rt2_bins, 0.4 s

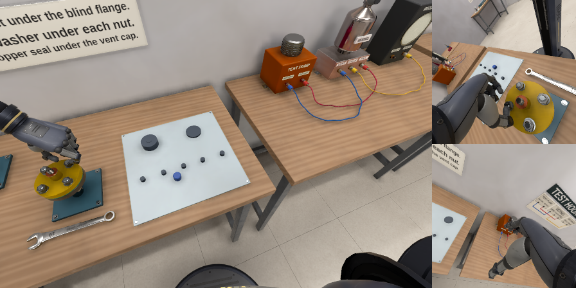R 479 -293 509, 0 0 -100, 100 0 0, 96, tips 15 -12 123, 21 106 124, 4 106 125, -13 107 122, -28 104 102. L 491 344 132, 1 3 -100, 28 96 3, 20, tips 17 -22 107, 17 -70 108, 6 -43 74, -10 -40 66, -21 -39 60. Camera 124 -13 604, 60 -10 -79, -17 -99 0

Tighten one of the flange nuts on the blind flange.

0 128 128 128 128 128 128 0 128 128 128 128 128 128 128 128 128 128 128 128 128 128 128 136 132 118 121 129 159 210 128 129 128 128 130 128 128 128 128 128 128 128 128 128 128
